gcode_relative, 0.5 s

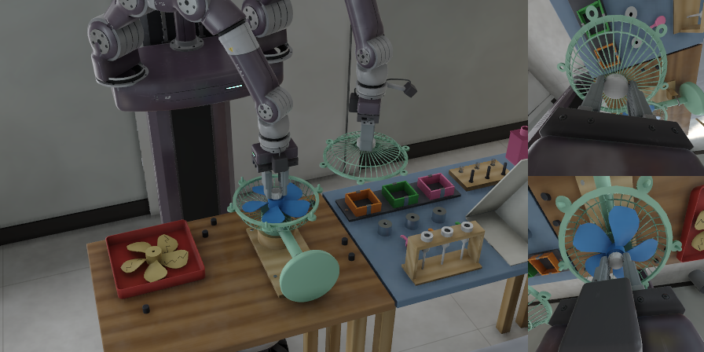R 402 93 891, -1 0 -100, 0 -100 0, 27. L 384 328 967, -1 0 -100, 87 -49 0, 42. Base. Camera 1607 -294 1792, -79 24 -56, 30 95 -3

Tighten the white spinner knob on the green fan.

T1 G91 G1 X0.0 Y1.4 Z-1.2 A0.2 B0.0 C-62.8 S0.3
T2 G91 G1 X0.0 Y0.0 Z0.0 A0.0 B0.0 C0.0 S31.6
